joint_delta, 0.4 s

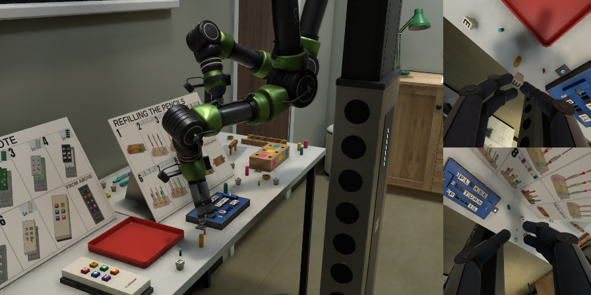R joints -56 9 105 34 -112 115, 272 131 234, 3 -21 -98, 73 -66 16, 18, tips 0 -19 146, 12 17 147, -12 17 146. L joints 68 -19 107 22 -112 69, 157 404 82, -28 1 -96, 59 -79 -18, 5, tips 0 12 145, 12 -14 147, -12 -5 145. Torso joints 762. Base. Camera -381 1338 604, 44 -84 -31, -88 -47 1

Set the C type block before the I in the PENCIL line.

R645416622490495483501t500500500i500501500m500500500 L288483494412498582495t500496498i500506498m500500500 B500500500
